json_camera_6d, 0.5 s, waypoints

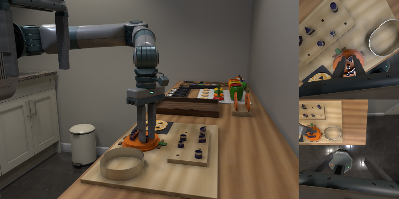R -230 -69 540, 1 98 22, -40 20 -89, 128. L -9 122 842, 1 98 22, -70 16 -70, 31. Base. Camera 352, -1 -98 -22
{"right": {"position": [-0.230, -0.069, 0.540], "rotation": [0.916, 0.082, -0.393, -0.401, 0.204, -0.893], "gripper": 0.128}, "left": {"position": [-0.009, 0.122, 0.842], "rotation": [0.716, 0.148, -0.682, -0.698, 0.162, -0.698], "gripper": 0.031}, "base": [0.000, 0.000, 0.000]}

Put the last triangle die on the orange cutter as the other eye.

{"right": {"position": [-0.230, -0.070, 0.540], "rotation": [0.916, 0.082, -0.393, -0.401, 0.204, -0.893], "gripper": 0.128}, "left": {"position": [0.024, 0.092, 0.837], "rotation": [0.835, 0.114, -0.539, -0.551, 0.186, -0.814], "gripper": 0.031}, "base": [0.000, 0.000, 0.000]}
